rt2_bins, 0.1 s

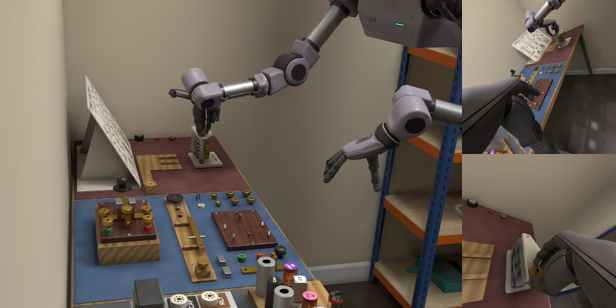R 499 -357 133, -4 -4 -100, -69 -72 5, 21, tips 15 27 124, 22 64 126, 5 63 125, -12 43 56, -28 40 51. L 369 289 188, 3 -4 -100, -64 77 -5, 96, tips 15 12 123, 26 -105 124, 5 -106 125, -16 -106 122, -40 -102 103. Base. Camera 1228 1324 721, -42 -84 -34, -90 43 5

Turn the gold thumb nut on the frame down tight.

0 128 128 128 128 128 155 188 128 126 128 128 130 128 128 130 128 128 128 128 128 128 128 128 128 128 128 128 128 0 128 128 128 128 128 128 128 128 128 128 128 128 128 128 128 128 128 128
